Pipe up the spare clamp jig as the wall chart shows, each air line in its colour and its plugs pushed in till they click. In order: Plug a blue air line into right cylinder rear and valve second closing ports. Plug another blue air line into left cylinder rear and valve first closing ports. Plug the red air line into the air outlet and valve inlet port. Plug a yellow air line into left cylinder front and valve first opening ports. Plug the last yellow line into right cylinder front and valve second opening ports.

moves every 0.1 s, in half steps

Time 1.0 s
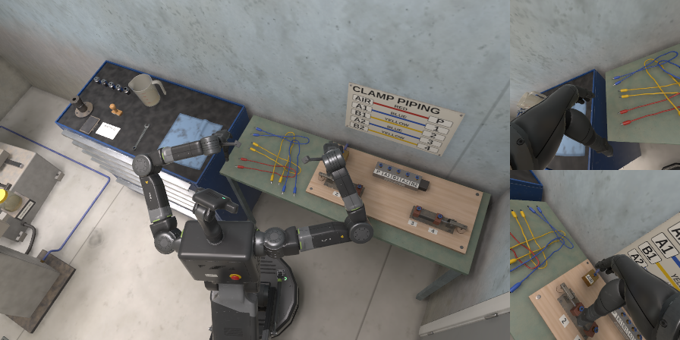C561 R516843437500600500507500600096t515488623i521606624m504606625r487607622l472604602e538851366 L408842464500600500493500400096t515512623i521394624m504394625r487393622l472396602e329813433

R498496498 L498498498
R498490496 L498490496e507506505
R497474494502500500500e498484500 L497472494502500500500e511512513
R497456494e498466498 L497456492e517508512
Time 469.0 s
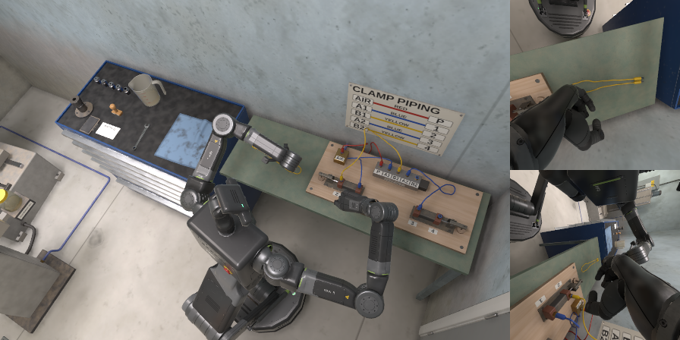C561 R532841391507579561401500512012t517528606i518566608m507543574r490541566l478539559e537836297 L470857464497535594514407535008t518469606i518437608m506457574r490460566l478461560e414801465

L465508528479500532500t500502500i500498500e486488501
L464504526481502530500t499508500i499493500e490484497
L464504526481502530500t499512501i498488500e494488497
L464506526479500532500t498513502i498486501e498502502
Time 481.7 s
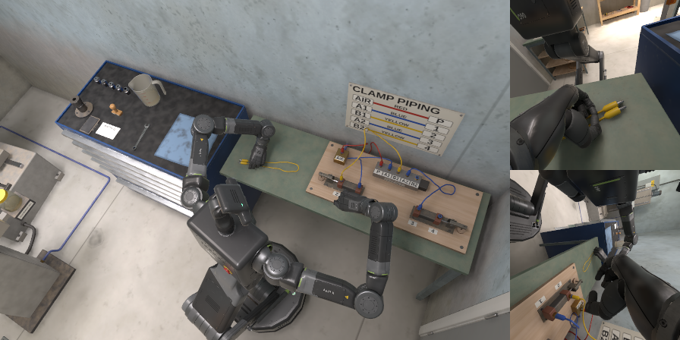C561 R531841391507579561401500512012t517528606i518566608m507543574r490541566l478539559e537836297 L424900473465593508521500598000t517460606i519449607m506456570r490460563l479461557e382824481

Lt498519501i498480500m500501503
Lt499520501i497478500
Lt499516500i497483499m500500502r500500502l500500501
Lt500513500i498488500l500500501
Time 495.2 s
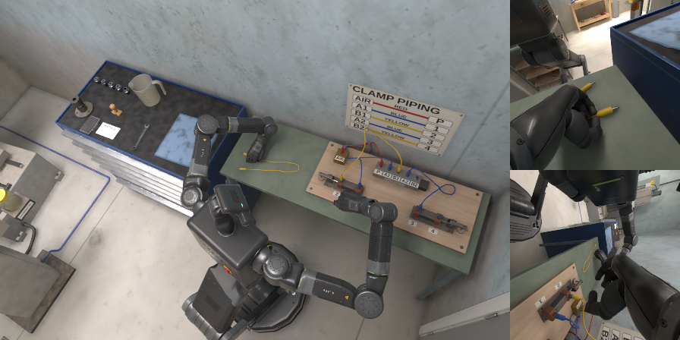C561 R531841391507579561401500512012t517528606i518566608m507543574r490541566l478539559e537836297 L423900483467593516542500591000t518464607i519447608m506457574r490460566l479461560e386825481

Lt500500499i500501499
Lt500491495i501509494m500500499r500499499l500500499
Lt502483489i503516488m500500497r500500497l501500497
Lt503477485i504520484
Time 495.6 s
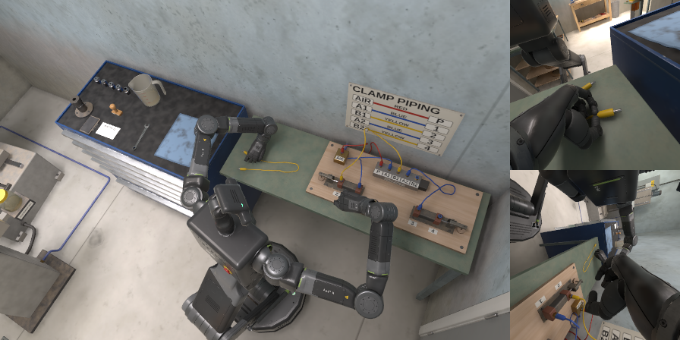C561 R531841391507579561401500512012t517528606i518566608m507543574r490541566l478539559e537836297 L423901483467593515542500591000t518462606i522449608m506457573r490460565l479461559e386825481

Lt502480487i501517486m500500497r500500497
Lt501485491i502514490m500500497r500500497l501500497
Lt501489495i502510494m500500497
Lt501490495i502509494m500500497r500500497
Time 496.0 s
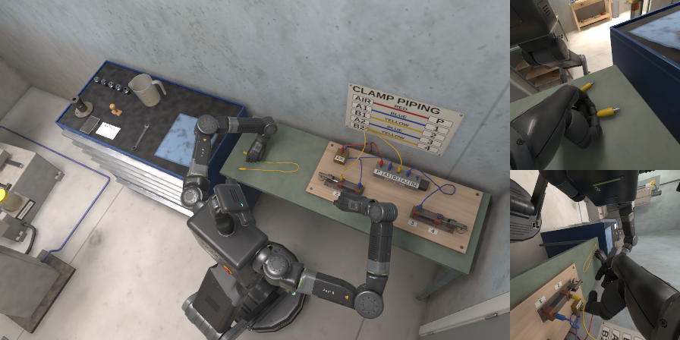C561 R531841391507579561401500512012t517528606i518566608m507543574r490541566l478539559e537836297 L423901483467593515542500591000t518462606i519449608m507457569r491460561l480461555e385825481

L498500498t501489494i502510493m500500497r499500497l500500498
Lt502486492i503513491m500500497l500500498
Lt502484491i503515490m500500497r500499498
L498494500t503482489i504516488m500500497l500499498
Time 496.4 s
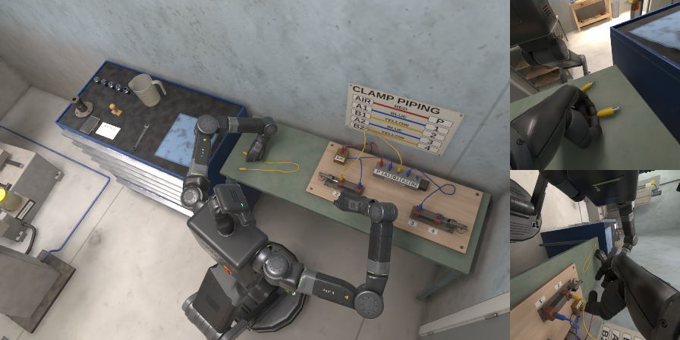C561 R531841391507579561401500512012t517528606i518566608m507543574r490541566l478539559e537836297 L423901483467593515542500591000t518462606i519449608m507457565r490460558l479461553e385825481

L498488500t503481487i504518486m500499498r500499499
L498474498t503481488i504518487r499499499e500482498
L500460498t502485491i503514490m500499498r499499498l500499499
L504442498502500500500t501490495i502510494m500499498
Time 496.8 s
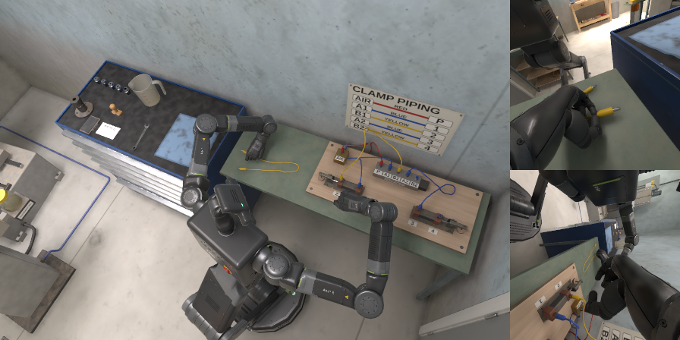C561 R531841391507579561401500512012t517528606i518566608m507543574r490541566l478539559e537836297 L423896483467593516542500591000t518461606i519449608m507456563r490459557l479460551e385822480

L507430493504498498500m500499499r500499499l500499499
Re500500500 L509422491509494493500r500498499l500499500e483456492
L511422491513490491500e477454490
L511426491519486486500m500500501e473458491
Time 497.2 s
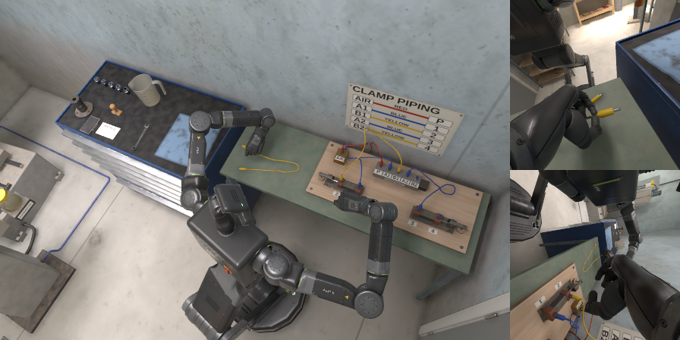C561 R531841391507579561401500512012t517528606i518566608m507543574r490541566l478539559e537836297 L425880482471593520538492592000t518462606i519449608m507455562r490457555l478458551e381813479

L511432491523484484500e467460489
L511434489524482482500e465460487
L513436489524480482500e464462485
L513436491524480480500e468464485
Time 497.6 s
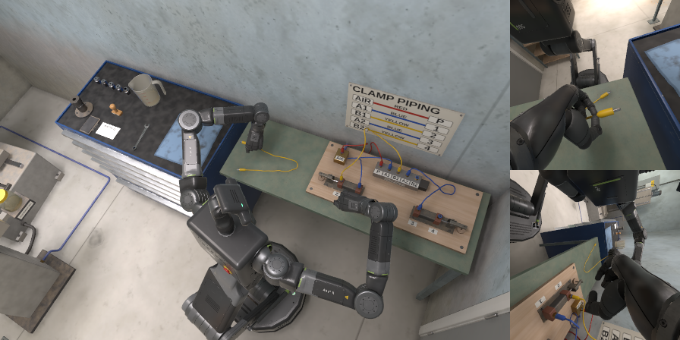C561 R531841391507579561401500512012t517528606i518566608m507543574r490541566l478539559e537836297 L428866480479592534524471593000t518462606i519449608m507455563r490457555l478458551e374805476

R498498500 L513436491522480480500e468468485
L511434489520478478500e466470483
R496498500 L511436489518478476500e466474483
R488498503 L511436489518478476500e468474483
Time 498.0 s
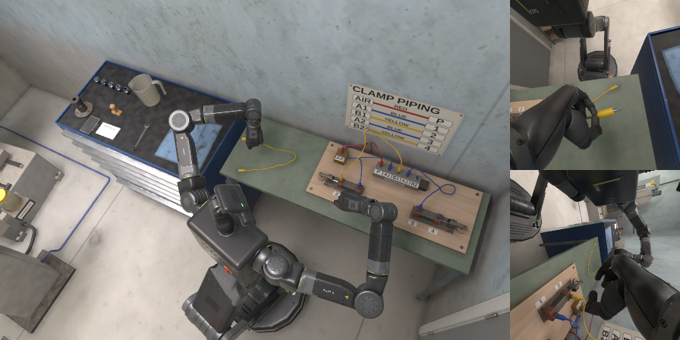C561 R531841391507579561401500512012t517528606i518566608m507543574r490541566l478539559e537836297 L432853478487588545503455589000t518462606i519449608m507455563r490457555l478458551e367798472

R479502510502502500500 L511434491518478476500
R464508520 L511436491516478474500
R451510529504504498500 L513436491516478474500
R438512540504504498500 L511436491514478475500
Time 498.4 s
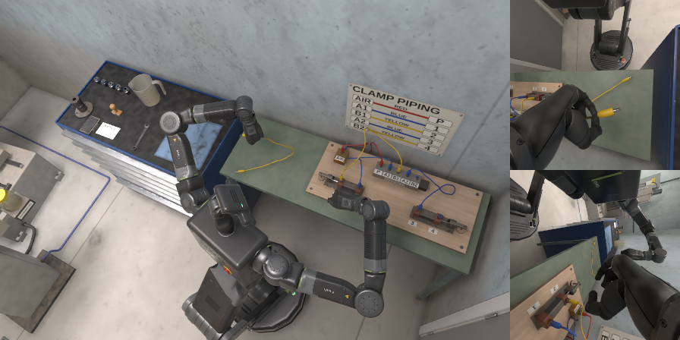C561 R526842395508578562401500513012t517528606i518566608m507543574r490541566l478539559e537836298 L435840477494584553483447583000t517462606i519449608m507455563r490457555l478458551e361794469

R428514545506504499500 L511434493511478473500e472480481
R422516548506506499500 L510434497509478471500e472482481
R424516546506506497500 L508436497509478471500e472488485
R424516546506504497500 L508436497509478471500e475490486
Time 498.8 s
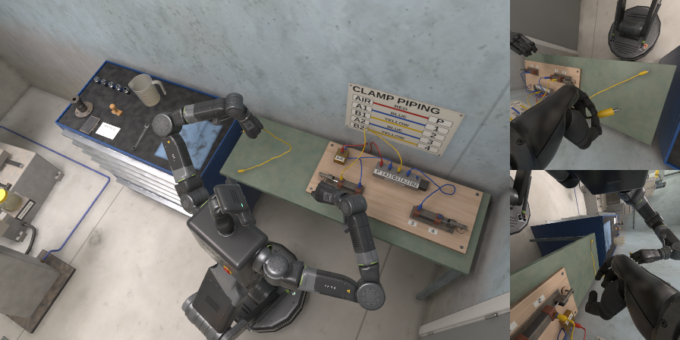C561 R509846406512576564402501517012t517528606i518566608m507543574r490541566l478539559e539837304 L438825476502580561455446572000t517462606i519449608m507455563r490457555l478458551e355790465

R424516546506504499500 L508434499507478471500
R424516546506506499500 L508434499505480469500e483502496
R424516548506506499500 L510434499507480469500e486508499
R422516548506504499500 L508436501505480469500e490512503
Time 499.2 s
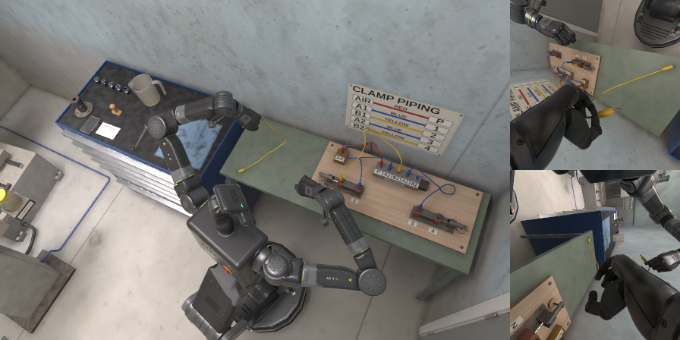C561 R493850416515573566402501521012t517528606i518566608m507543574r490541566l478539559e541838316 L441811476509575566434456560000t517462606i519449608m507455563r490457555l478458551e352790464

R424516548506504499500e505494574 L508436501503482468500e490508501
R424516548506506497500 L508434499501482466500
R426516545506506497500 L508434497501484466500e490504499
R424516546506506499500 L508432499501484466500e494506503
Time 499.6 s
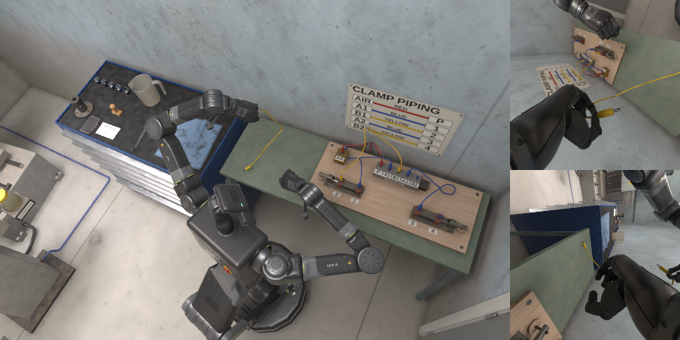C561 R477854426519571568403501525012t517528606i518566608m507543574r490541566l478539559e542837334 L443797477518571568418473550000t517462606i519449608m507455563r490457555l478458551e350791464

R424518546506506499500 L508434499499484468500
R426518545506504499500 L508436499499484470500
R426518545506504499500 L508438497501486472500e504502502
R428516545506506497500 L506442495502490478500
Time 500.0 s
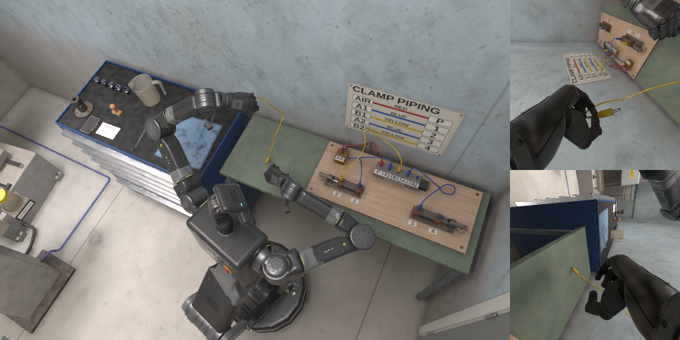C561 R461858436521568570404501529012t517528606i518566608m507543574r490541566l478539559e536839355 L445783477526566570408493540000t517462606i519449608m507455563r490457555l478458551e349791464

R428516545506506497500 L506446497501494486500t502488493i503511492
R426516545508506499500 L504448498t501489494i502510493
R424518546506506499500 L502452496
R426516545506506497500 L499452494502500498500
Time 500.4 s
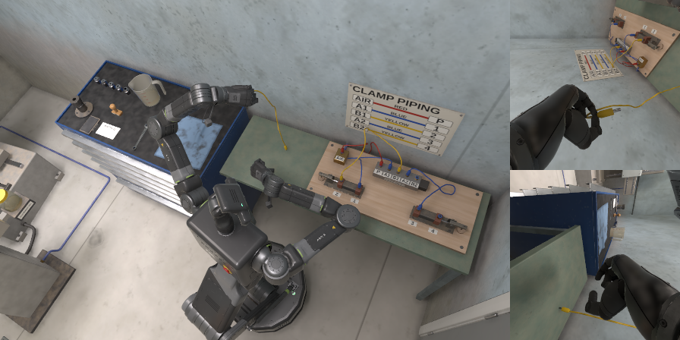C561 R445862447525565571406500533012t517528606i518566608m507543574r490541566l478539559e525843375 L445772477528565571407499537000t517462606i519449608m507455563r490457555l478458551e353788463

R428516543506504497500 L501454494t502489494
R435514536506504499500 L502458496
R447512531506504499500 L502464496
R464506522 L502474496
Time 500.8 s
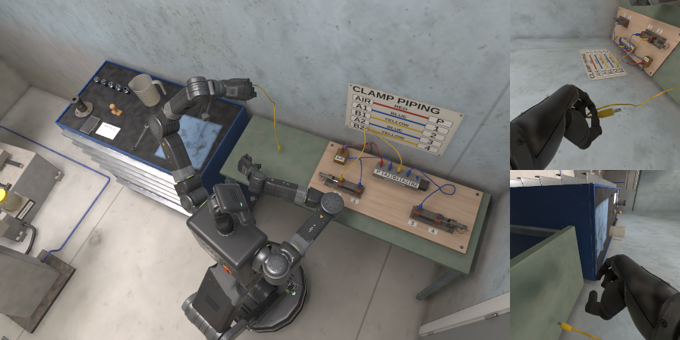C561 R432865455528563573407500536012t517528606i518566608m507543574r490541566l478539559e512846388 L445764477529564571407500537000t517462606i520449608m507455563r490457555l478458551e356784461

R477504512 L501482494
R490502503 L500490496
R496500498
hold
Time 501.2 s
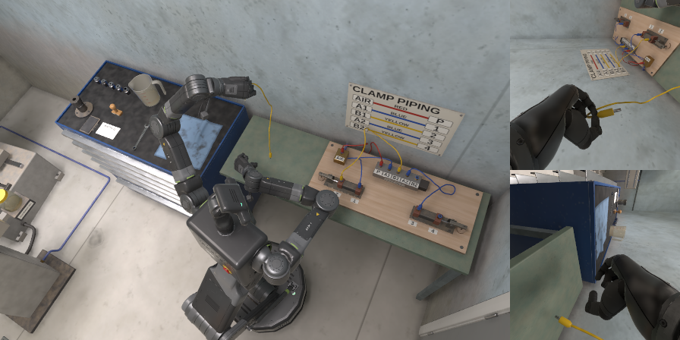C561 R427866458529562573407500536012t517528606i518566608m507543574r490541566l478539559e509847390 L445762477529564571407500537000t517462606i520449608m507455563r490457555l478458551e357783460

hold
hold
hold
R502498496 L501498494
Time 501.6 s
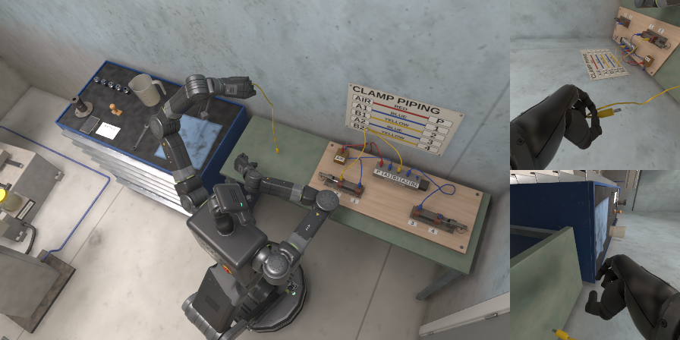C561 R427866458529562573407500536012t517528606i518566608m507543574r490541566l478539559e509847390 L445762477529564571407500537000t517462606i520449608m507455563r490457555l478458551e357783460

R506498495 L503498494
L503496494
hold
hold
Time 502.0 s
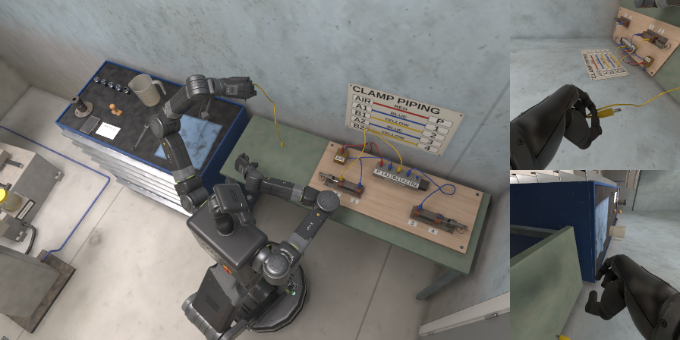C561 R428866457529562573407500536012t517528606i518566608m507543574r490541566l478539559e510847389 L446762477529564571407500537000t517462606i520449608m507455563r490457555l478458551e358783460

hold
L500498496
hold
hold
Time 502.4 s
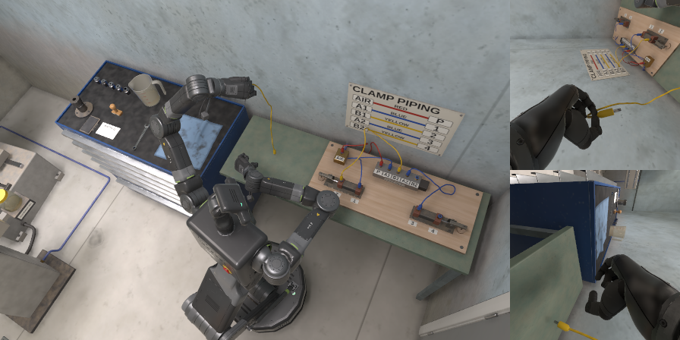C561 R428866457529562573407500536012t517528606i518566608m507543574r490541566l478539559e510847390 L446762477529564571407500537000t517462606i520449608m507455563r490457555l478458551e358783460

hold
hold
hold
hold
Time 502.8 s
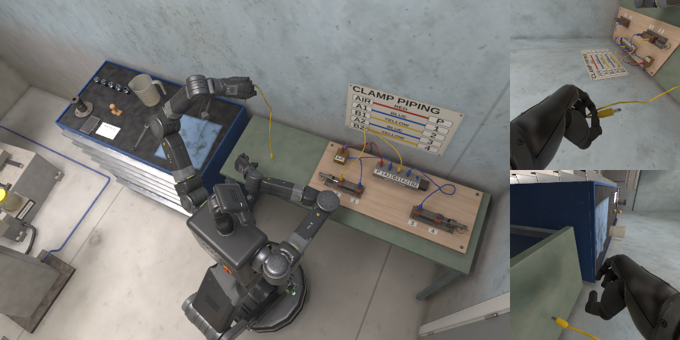C561 R428866457529562573407500536012t517528606i518566608m507543574r490541566l478539559e510847390 L446762477529564571407500537000t517462606i520449608m507455563r490457555l478458551e358783460

hold
hold
hold
hold
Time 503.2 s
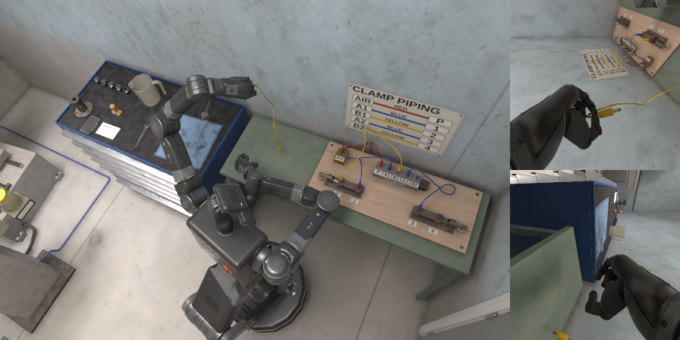C561 R428866457529562573407500536012t517528606i518566608m507543574r490541566l478539559e510847390 L446762477529564571407500537000t517462606i520449608m507455563r490457555l478458551e358783460

hold
hold
hold
hold
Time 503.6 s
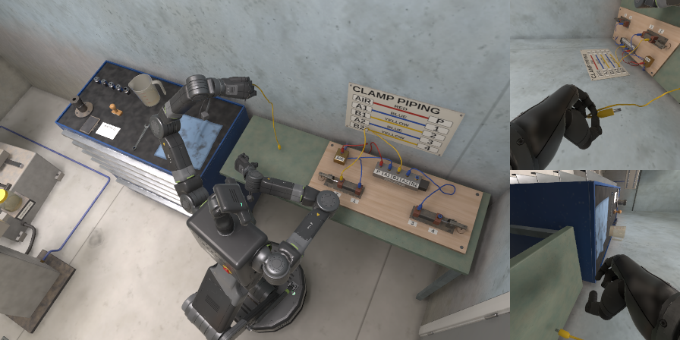C561 R428866457529562573407500536012t517528606i518566608m507543574r490541566l478539559e510847390 L446762477529564571407500537000t518462606i520449608m507455563r490457555l478458551e358783460

hold
hold
hold
hold
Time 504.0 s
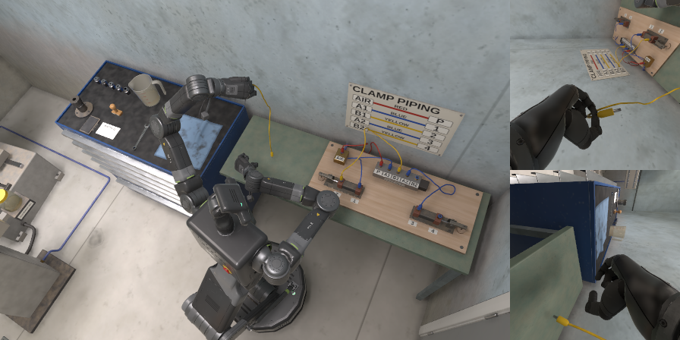C561 R428866457529562573407500536012t517528606i518566608m507543574r490541566l478539559e510847390 L446762477529564571407500537000t518462606i520449608m507455563r490457555l478458551e358783460

hold
hold
hold
hold
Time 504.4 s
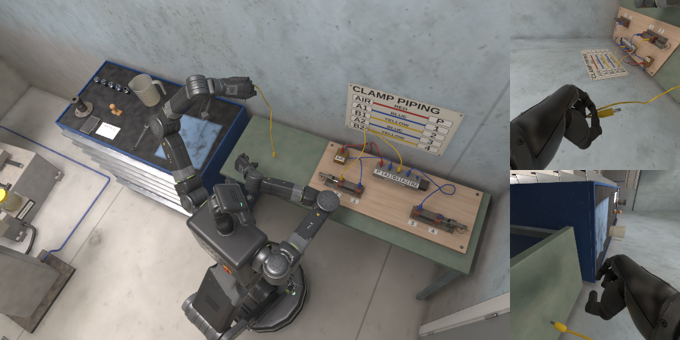C561 R428866457529562573407500536012t517528606i518566608m507543574r490541566l478539559e510847390 L446762477529564571407500537000t518462606i520449608m507455563r490457555l478458551e358783460

hold
hold
hold
hold
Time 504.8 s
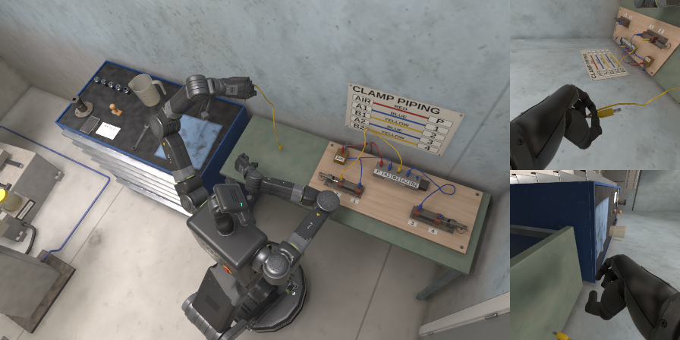C561 R428866457529562573407500536012t517528606i518566608m507543574r490541566l478539559e510847390 L446762477529564571407500537000t518462606i520449608m507455563r490457555l478458551e358783460

hold
hold
hold
hold
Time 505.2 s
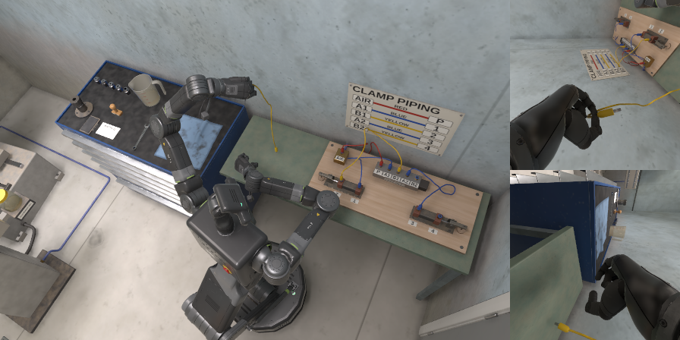C561 R428866457529562573407500536012t517528606i518566608m507543574r490541566l478539559e510847390 L446762477529564571407500537000t518462606i520449608m507455563r490457555l478458551e358783460

hold
hold
hold
hold
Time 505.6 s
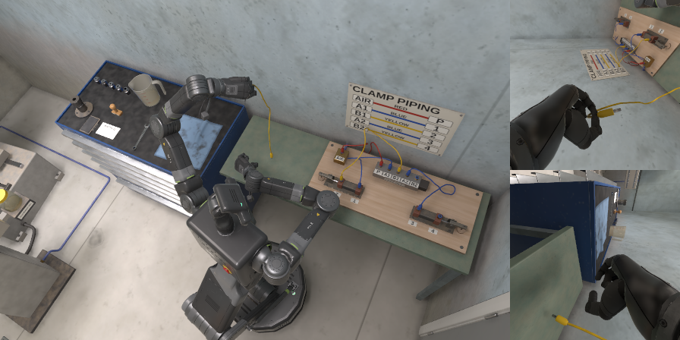C561 R428866457529562573407500536012t517528606i518566608m507543574r490541566l478539559e510847390 L446762477529564571407500537000t518462606i520449608m507455563r490457555l478458551e358783460

hold
hold
hold
hold
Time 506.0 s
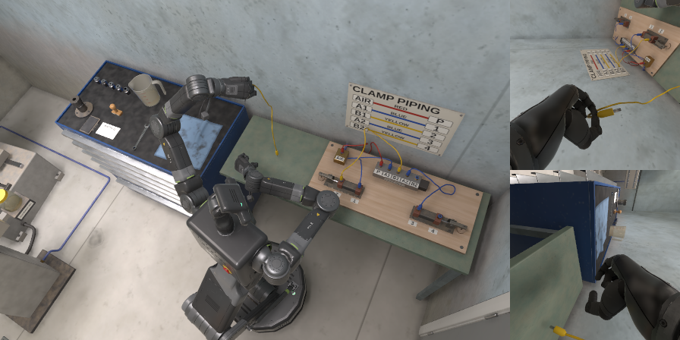C561 R428866457529562573407500536012t517528606i518566608m507543574r490541566l478539559e510847390 L446762477529564571407500537000t518462606i520449608m507455563r490457555l478458551e358783460

hold
hold
hold
hold
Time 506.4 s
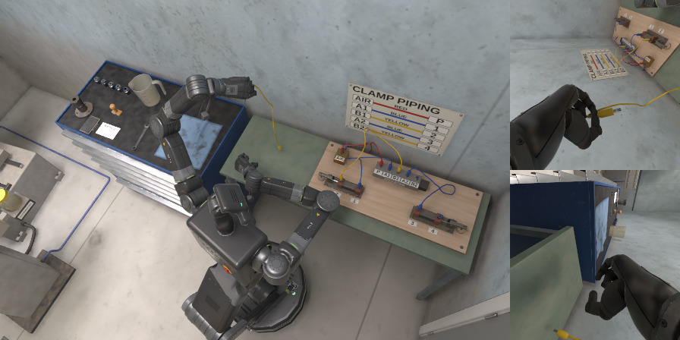C561 R428866457529562573407500536012t517528606i518566608m507543574r490541566l478539559e510847390 L446762477529564571407500537000t518462606i520449608m507455563r490457555l478458551e358783460

hold
hold
hold
hold
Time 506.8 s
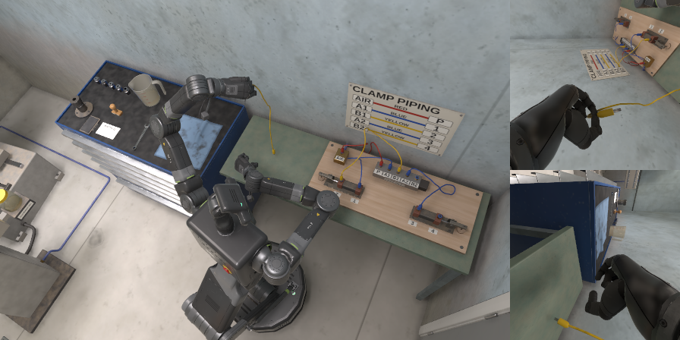C561 R428866457529562573407500536012t517528606i518566608m507543574r490541566l478539559e510847390 L446762477529564571407500537000t518462606i520449608m507455563r490457555l478458551e358783460

hold
hold
hold
hold
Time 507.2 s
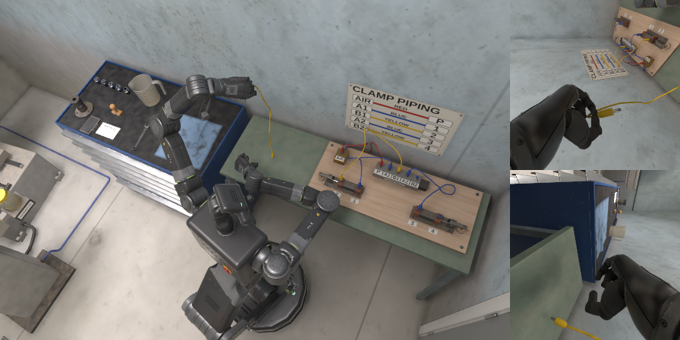C561 R428866457529562573407500536012t517528606i518566608m507543574r490541566l478539559e510847390 L446762477529564571407500537000t518462606i520449608m507455563r490457555l478458551e358783460

hold
hold
hold
hold
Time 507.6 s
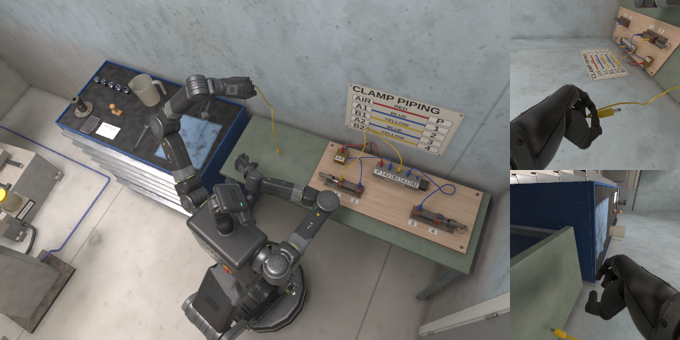C561 R428866457529562573407500536012t517528606i518566608m507543574r490541566l478539559e510847390 L446762477529564571407500537000t518462606i520448608m507455563r490457555l478458551e358783460

hold
hold
hold
hold
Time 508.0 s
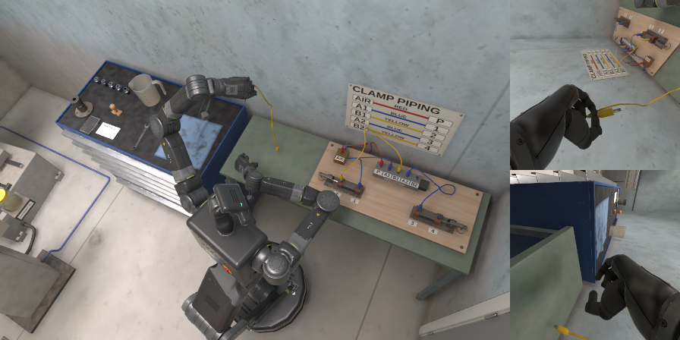C561 R428866457529562573407500536012t517528606i518566608m507543574r490541566l478539559e510847390 L446762477529564571407500537000t518462606i520448608m507455563r490457555l478458551e358783460

hold
hold
hold
hold
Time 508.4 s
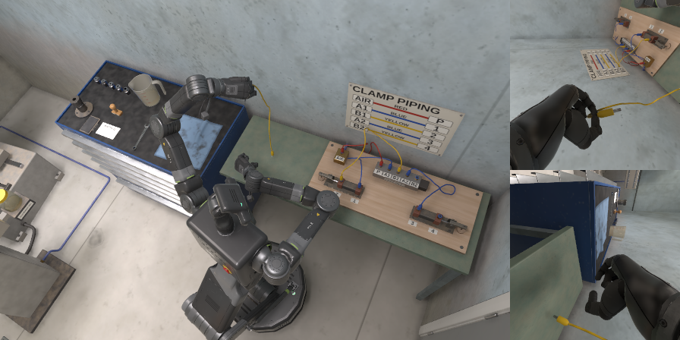C561 R428866457529562573407500536012t517528606i518566608m507543574r490541566l478539559e510847390 L446762477529564571407500537000t518462606i520448608m507455563r490457555l478458551e358783460

hold
hold
hold
hold
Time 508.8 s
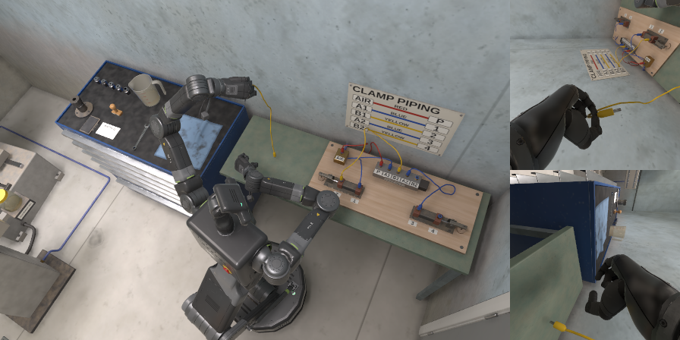C561 R428866457529562573407500536012t517528606i518566608m507543574r490541566l478539559e510847390 L446762477529564571407500537000t518462606i520448608m507455563r490457555l478458551e358783460

hold
hold
hold
hold
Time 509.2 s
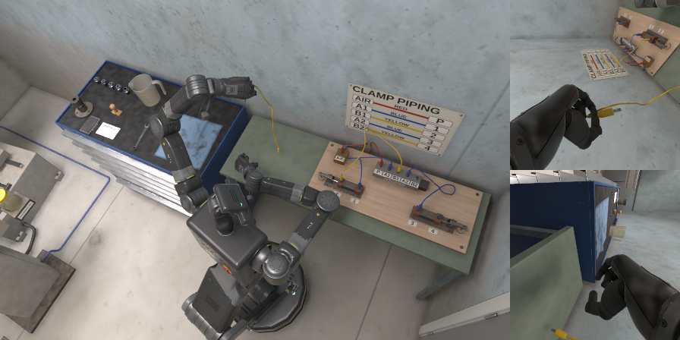C561 R428866457529562573407500536012t517528606i518566608m507543574r490541566l478539559e510847390 L446762477529564571407500537000t518462606i520448608m507455563r490457555l478458551e358783460

hold
hold
hold
hold
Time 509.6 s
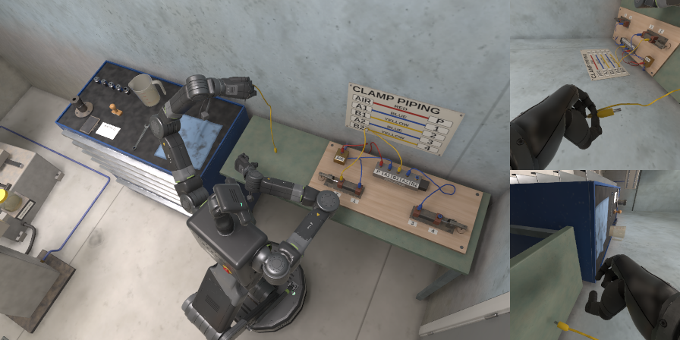C561 R428866457529562573407500536012t517528606i518566608m507543574r490541566l478539559e510847390 L446762477529564571407500537000t518462606i520448608m507455563r490457555l478458551e358783460

hold
hold
hold
hold
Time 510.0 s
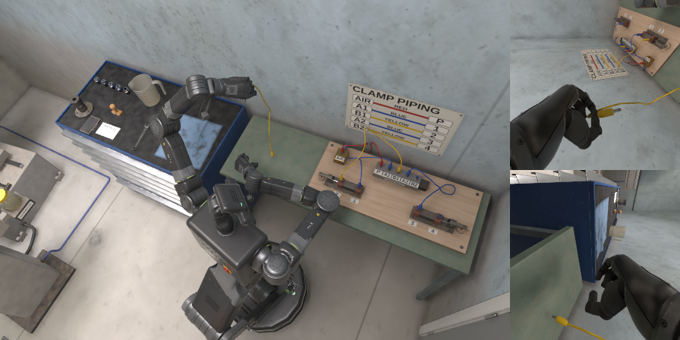C561 R428866457529562573407500536012t517528606i518566608m507543574r490541566l478539559e510847390 L446762477529564571407500537000t518462606i520448608m507455563r490457555l478458551e358783460

hold
hold
hold
hold
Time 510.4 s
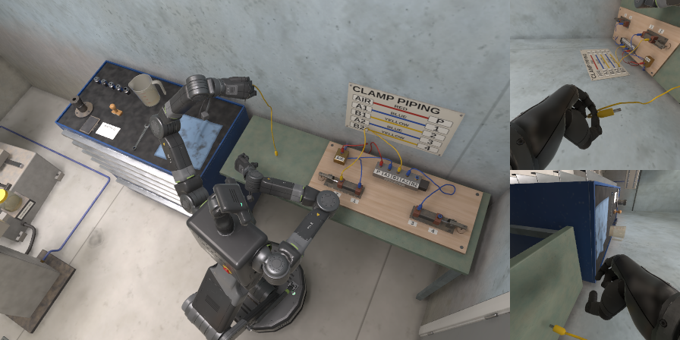C561 R428866457529562573407500536012t517528606i518566608m507543574r490541566l478539559e510847390 L446762477529564571407500537000t518462606i520448608m507455563r490457555l478458551e358783460

hold
hold
hold
hold
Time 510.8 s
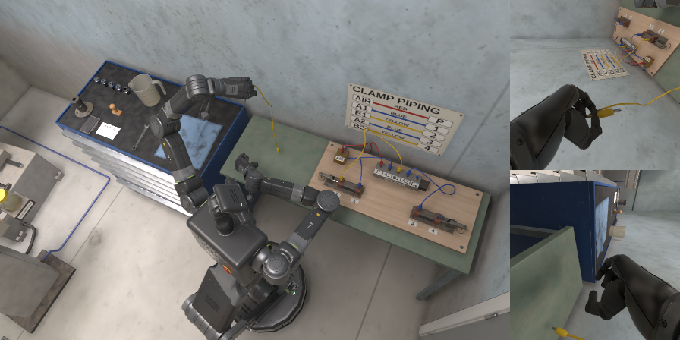C561 R428866457529562573407500536012t517528606i518566608m507543574r490541566l478539559e510847390 L446762477529564571407500537000t518462606i520448608m507455563r490457555l478458551e358783460

hold
hold
hold
hold
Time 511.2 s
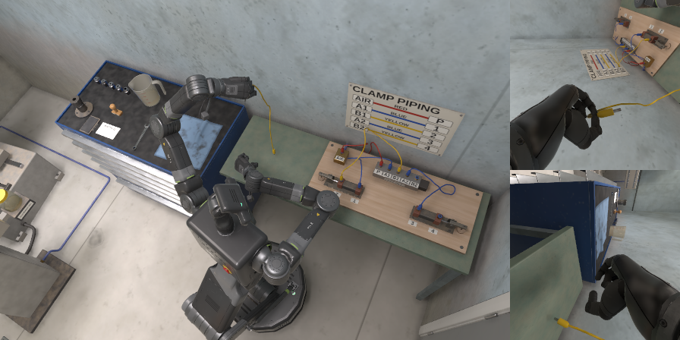C561 R428866457529562573407500536012t517528606i518566608m507543574r490541566l478539559e510847390 L446762477529564571407500537000t518462606i520448608m507455563r490457555l478458551e358783460

hold
hold
hold
hold
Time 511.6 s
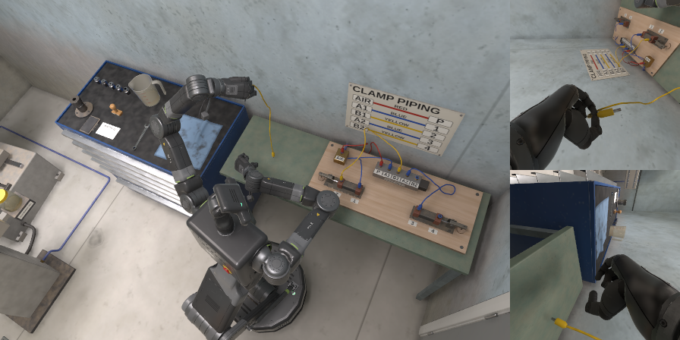C561 R428866457529562573407500536012t517528606i518566608m507543574r490541566l478539559e510847390 L446762477529564571407500537000t518462606i520448608m507455563r490457555l478458551e358783460

hold
hold
hold
hold
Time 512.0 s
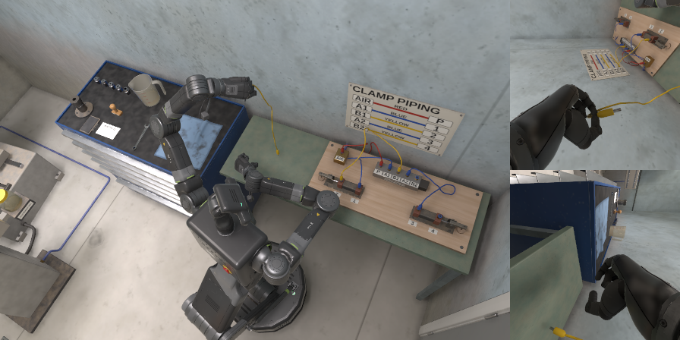C561 R428866457529562573407500536012t517528606i518566608m507543574r490541566l478539559e510847390 L446762477529564571407500537000t518462606i520448608m507455563r490457555l478458551e358783460

hold
hold
hold
hold
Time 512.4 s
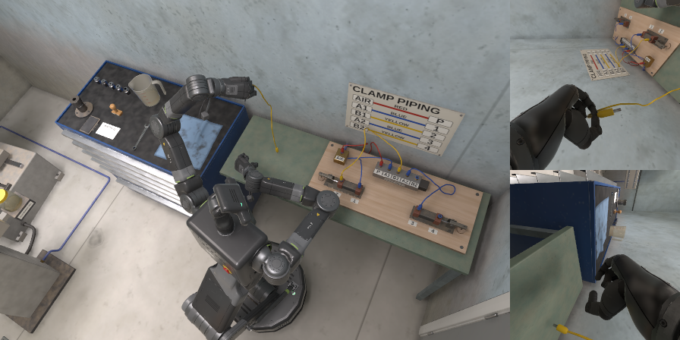C561 R428866457529562573407500536012t517528606i518566608m507543574r490541566l478539559e510847390 L446762477529564571407500537000t518462606i520448608m507455563r490457555l478458551e358783460

hold
hold
hold
hold
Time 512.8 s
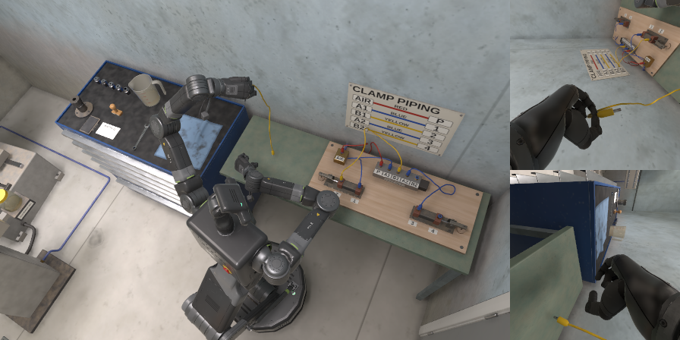C561 R428866457529562573407500536012t517528606i518566608m507543574r490541566l478539559e510847390 L446762477529564571407500537000t518462606i520448608m507455563r490457555l478458551e358783460

hold
hold
hold
hold
